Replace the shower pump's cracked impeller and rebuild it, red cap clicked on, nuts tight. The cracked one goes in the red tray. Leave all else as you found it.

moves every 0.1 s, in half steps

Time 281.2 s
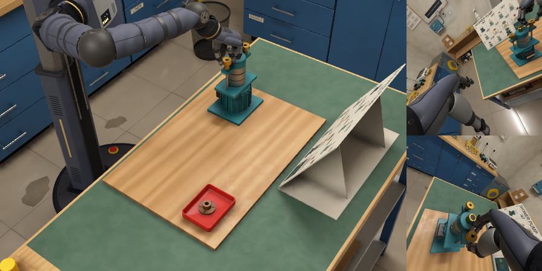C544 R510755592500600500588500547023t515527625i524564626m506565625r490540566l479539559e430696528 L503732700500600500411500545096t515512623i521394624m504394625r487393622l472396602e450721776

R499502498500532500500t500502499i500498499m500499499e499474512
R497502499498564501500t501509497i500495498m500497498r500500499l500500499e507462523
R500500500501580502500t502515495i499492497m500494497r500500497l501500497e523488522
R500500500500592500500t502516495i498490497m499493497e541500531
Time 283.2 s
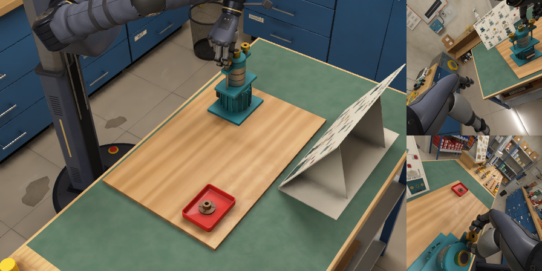C544 R510755592500600500461500408026t514525624i524566626m506566625r490541558l478540553e458689573 L503732700500600500411500545096t515512623i521394624m504394625r487393622l472396602e450721776

R498500501500390500500
R498500501500390500500i500501500m500501500r500500501l501500501e459464447
R499500498500392500500t501500500i500501500m500501500r500500503
R499498498500392500500i500501500m500502500r500500504l500500502
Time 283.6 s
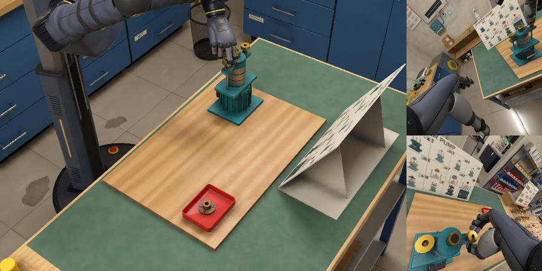C544 R510755592500600500542500409028t514525624i524568626m506567625r490540560l479540553e449682561 L503732700500600500411500545096t515512623i521394624m504394625r487393622l472396602e450721776

R498500501500392500500r500499503e448496416
R500500500500390500500r500499503l500500502
R499500498503392501500m501500500r500500502e441522411
R499500498503394501500r500500502l500500502
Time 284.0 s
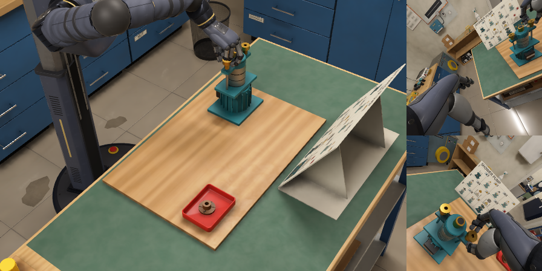C544 R510755592499600500595501469029t514525624i524568626m506569625r490540563l478540556e438683542 L503732700500600500411500545096t515512623i521394624m504394625r487393622l472396602e450721776

R499500498502398499500r500500502e453540430
R501500497502410499500r500500502l500500502
R502500499502420499500
R502500499503434501500t501505500i500494500m500495500r500501501l501499503
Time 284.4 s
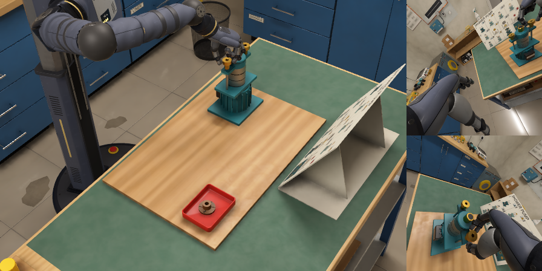C544 R510755592500600499594500535028t514525624i524568626m507568625r490540565l478540558e430692530 L503732700500600500411500545096t515512623i521394624m504394625r487393622l472396602e450721776

R502502499503454501500l501499502
R502502499502474499500m500495500r500500501
Rm500499499
Rt500509497i499496498m499497498r500500498l500500498
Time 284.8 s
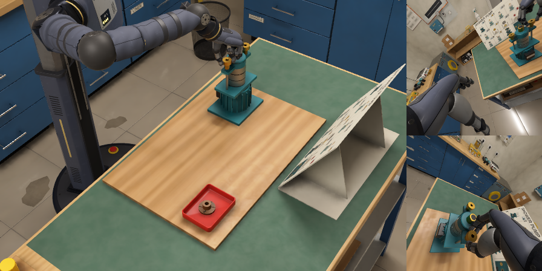C544 R510755592501600500587499550022t516527625i524564626m507564625r490540566l479539560e429697527 L503732700500600500411500545096t515512623i521394624m504394625r487393622l472396602e450721776

Rt500516495i498493497m499494497r500500497
Rt500517495i498492497r500500497l501500497
Ri499492498m500493498r500500497
R502500499500504500500r500500497l501501498e500490504
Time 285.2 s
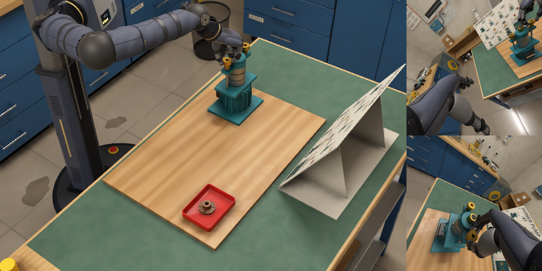C544 R510755592500600500587500549020t516529624i524563625m506564625r490540562l479539556e429697527 L503732700500600500411500545096t515512623i521394624m504394625r487393622l472396602e450721776

R502500499500528500500r500500497l500500498
R500500500498558501500r500500497l500500498
R499500498498574501500e518480522
R501502497500588500500r500501497l500501498e535504525
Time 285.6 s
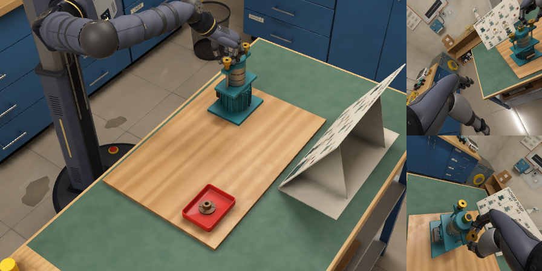C544 R510755592500600500600500507019t515529624i524563625m506564625r491540559l479540554e431692531 L503732701500600500411500545096t515512623i521394624m504394625r487393622l472396602e450721776

R501502497502600499500
R501500497500606500500
R502500499499610503500r499501499l500501498e561470583
R502500499498612501500
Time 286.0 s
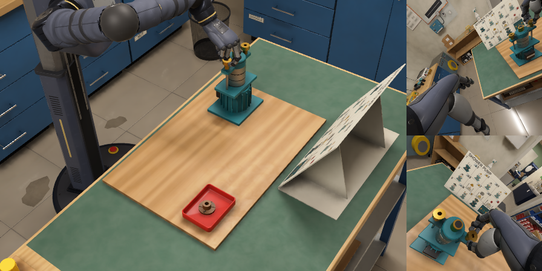C544 R510755592500600500574500433019t514529624i524562625m506564625r490541557l478541552e442688543 L503732701500600500411500545096t515512623i521394624m504394625r487393622l472396602e450721776

R499500498498610501500e554480592
R498500496500610500500r500502499
R499500498500610500500e546510577
R499500498501610502500
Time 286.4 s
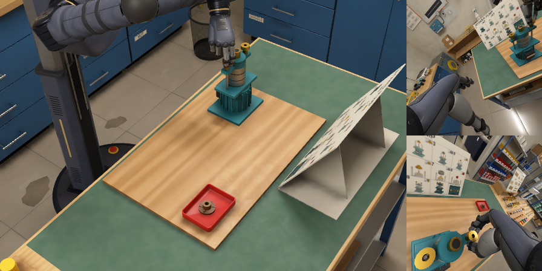C544 R510755592500600500500500400019t514529624i524562625m506564625r490543556l478541551e453687561 L503732701500600500411500545096t515512623i521394624m504394625r487393622l472396602e450721776

R499500498501610502500e535516568
R499500498498610501500e527516561
R497500499498606501500t501513497i499495499m500494498e524524546
R497500499500576500500t501505499i500498499m500498499
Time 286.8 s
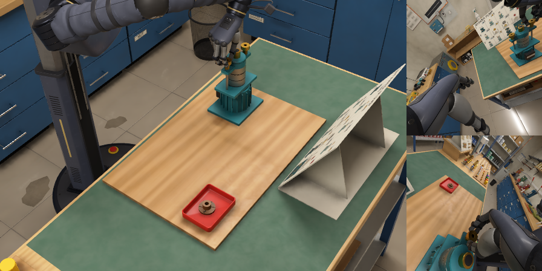C544 R510755592500600500429499430020t514529624i524562625m506564625r490543556l478541551e460692574 L503732701500600500411500545096t515512623i521394624m504394625r487393622l472396602e450720776

R497500499500536500500t500499500i500501500m500501500
R497500499502474499500t500498500i500502500m500502500
R500500500502420499500t500497500i500503500m500503500e478462484
R498498501500394500500i500503500m500503500
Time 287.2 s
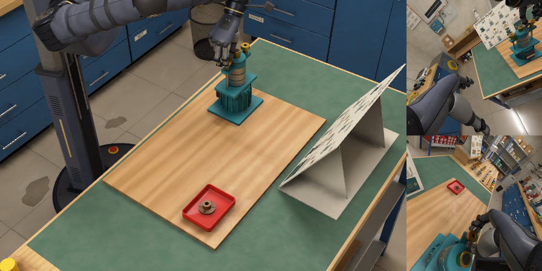C544 R510755592500600500453500412026t514525624i524565625m506567625r490543556l478541551e459690573 L503732700500600500411500545096t515512623i521394624m504394625r487393622l472396602e450721776

R498498501500390500500
R499498498500390500500e459462447
R501500497499390498500i500502500r500499501l500499501
R499500498502392499500t501500500r500499502l501497503e452478428
